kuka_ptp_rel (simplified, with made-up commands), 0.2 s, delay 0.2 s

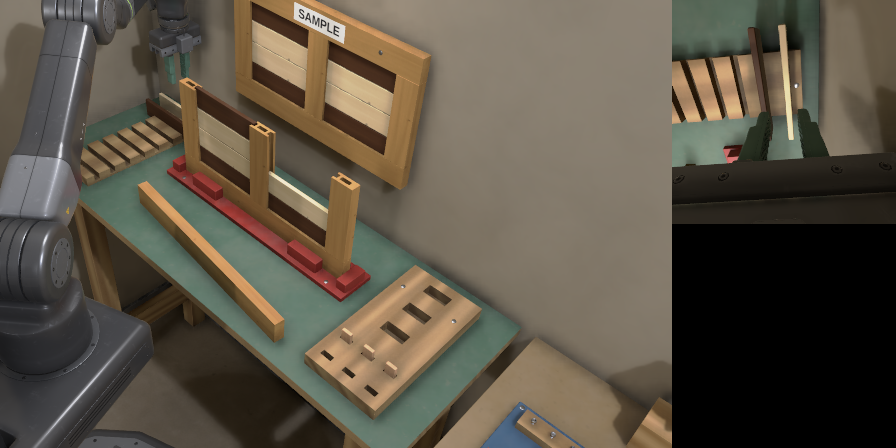R joints -22 68 27 0 84 -49, 769 210 144, 0 0 -100, 95 -33 0, 28. Torso joints 471. Base. Camera -413 -644 973, 70 25 -66, 40 -91 8

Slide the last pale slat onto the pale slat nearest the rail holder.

PTP_REL {A1 0.03, A2 1.18, A3 0.20, A4 0.00, A5 -1.38, A6 -0.03}
